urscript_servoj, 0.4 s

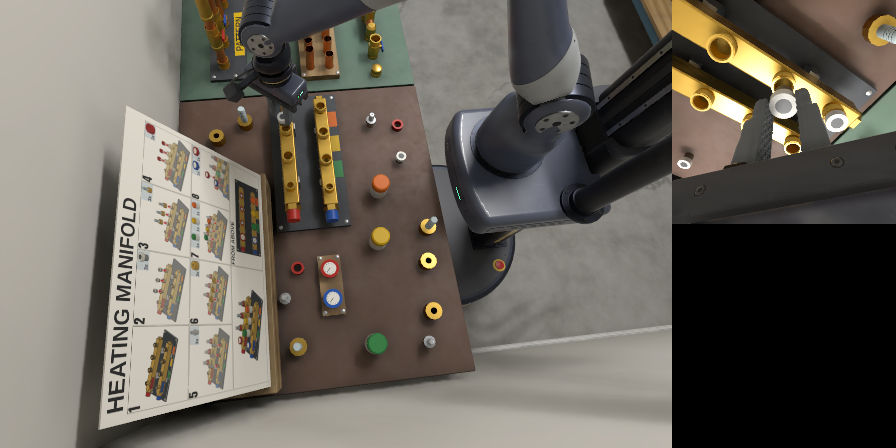R joints 11 42 78 0 60 -61, 545 -97 144, -1 0 -100, 76 -65 -1, 23. Torso joints 519. Base. Camera 507 369 801, -6 -31 -95, -99 12 3
servoj([0.1983, 0.7368, 1.3643, 0.0007, 1.0545, -1.0615])
rq_move(202)
set_torso([0.519])
set_base([0.000, 0.000, 0.0000])

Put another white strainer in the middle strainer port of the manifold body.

servoj([0.1937, 0.7326, 1.3706, -0.0094, 1.0517, -1.0519])
rq_move(209)
set_base([0.000, 0.000, 0.0001])
